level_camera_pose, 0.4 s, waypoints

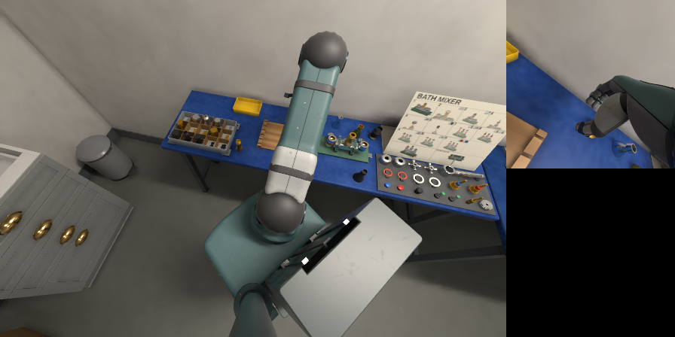R 240 744 748, 0 100 -1, 30 1 95, 42, tips 15 18 124, 21 75 125, 4 75 125. Base. Head -38 62. Camera 856, 0 88 47, 100 0 0
R560686437500600499530501595042t500500500i500500500m500500500 B500500500 E500500

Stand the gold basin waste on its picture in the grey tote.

R583690439500600500542500591042 E499500
